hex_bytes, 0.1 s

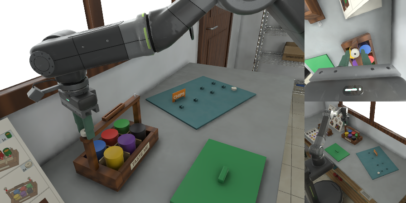R -199 333 461, 0 100 0, -72 0 70, 35. Base. Camera 526, -3 48 88, 100 5 0

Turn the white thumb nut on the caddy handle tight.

7FD7FF7FA8007FD53DAE8800800800
